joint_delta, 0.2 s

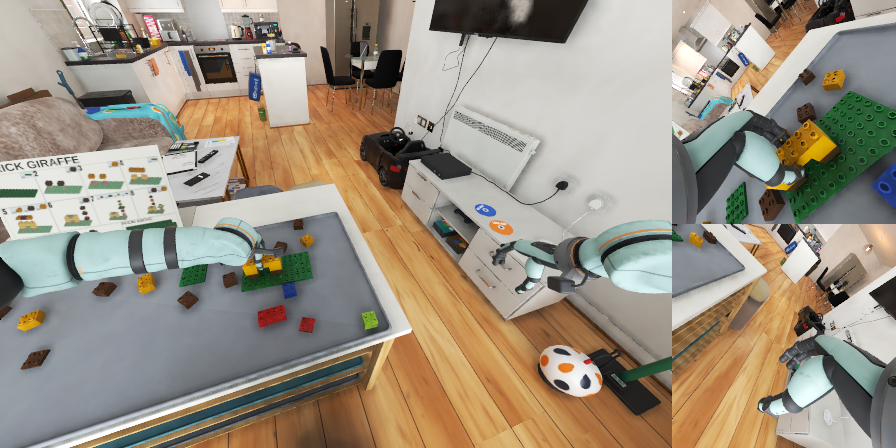R joints 50 108 -50 128 81 -48 62, 458 -358 158, 0 1 -100, 100 10 0, 55, tips 13 6 105, 18 73 106, 3 74 105. L joints 82 62 -82 108 67 -83 115, 566 200 68, 0 0 -100, -97 -24 0, 33, tips 13 -17 104, 19 -61 105, 4 -62 105. Torso joints 184. Base. Head 0 31. Camera 188 -1 552, 73 0 -68, 0 -100 0

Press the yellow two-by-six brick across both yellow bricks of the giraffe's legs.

R500499500500499500500499t500500500i500500500m500500500 L513517510511519508464524t500512500i499487500m500488500 B500500500
